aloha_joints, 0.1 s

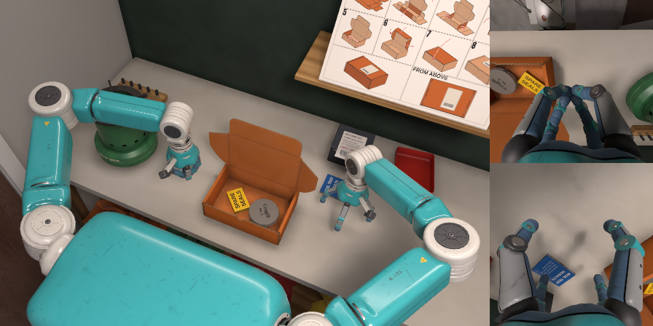R joints 88 58 -91 92 99 -75 -37, 502 -264 945, -2 -1 -100, 7 100 -1, 119, tips 0 -67 123, 66 0 123, 0 66 123, -66 0 123. L joints 88 57 -74 117 97 -87 31, 393 173 1011, 1 0 -100, -68 73 -1, 5, tips 0 9 122, 6 0 122, 0 -9 122, -6 0 122. Torso joints 457. Base. Camera -163 -227 1945, 56 23 -80, 39 -92 1
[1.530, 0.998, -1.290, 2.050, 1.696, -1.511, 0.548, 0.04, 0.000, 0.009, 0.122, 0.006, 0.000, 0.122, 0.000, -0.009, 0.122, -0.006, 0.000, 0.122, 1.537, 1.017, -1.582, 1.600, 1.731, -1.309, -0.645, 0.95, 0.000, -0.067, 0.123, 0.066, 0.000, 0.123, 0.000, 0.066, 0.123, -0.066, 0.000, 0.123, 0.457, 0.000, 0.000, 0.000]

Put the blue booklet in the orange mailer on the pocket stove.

[1.539, 1.002, -1.284, 2.049, 1.709, -1.519, 0.547, 0.00, 0.000, 0.008, 0.122, 0.004, 0.000, 0.121, 0.000, -0.006, 0.121, -0.004, 0.000, 0.121, 1.534, 0.884, -1.591, 1.346, 1.760, -1.317, -0.769, 0.95, 0.000, -0.067, 0.123, 0.066, 0.000, 0.123, 0.000, 0.066, 0.123, -0.067, 0.000, 0.123, 0.451, 0.000, 0.000, 0.000]
